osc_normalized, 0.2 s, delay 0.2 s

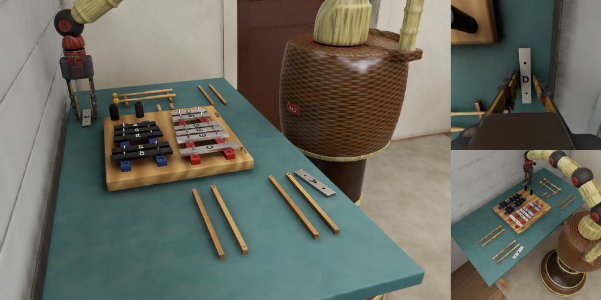R 744 -385 23, 0 1 -100, 97 -25 0, 36. Base. Camera 968 864 488, -46 -76 -46, -85 52 -1

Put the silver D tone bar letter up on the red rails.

[0.000, 0.000, 0.000, 0.000, 0.000, 0.000, 0.77, 0.000, 0.000, 0.000]
